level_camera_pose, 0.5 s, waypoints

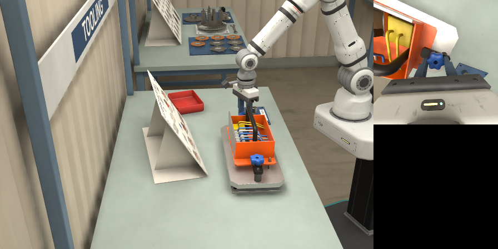R 203 783 1542, 0 100 0, -46 0 89, 41. Camera 905, -1 47 88, 100 3 0
R551696636500600500454500589041

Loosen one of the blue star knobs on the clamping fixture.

R551696636500600500401500511031
